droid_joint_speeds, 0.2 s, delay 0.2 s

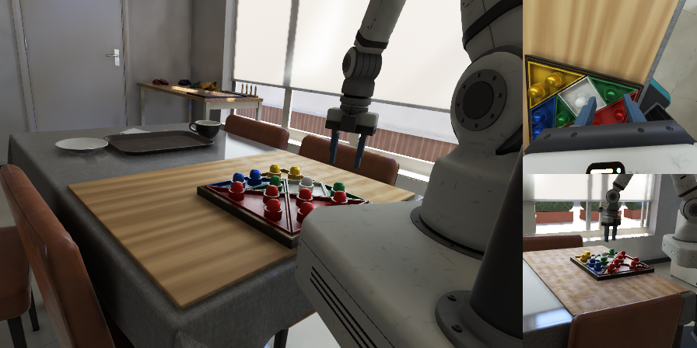R joints 9 25 128 0 27 37, 464 -61 116, 0 0 -100, -71 -70 0, 49. Torso joints 484. Camera -200 398 321, 89 -33 -32, -32 -94 9

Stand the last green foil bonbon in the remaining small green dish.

[0.15, 0.11, -0.36, 0.00, 0.25, -0.15, 0.45, 0.000]
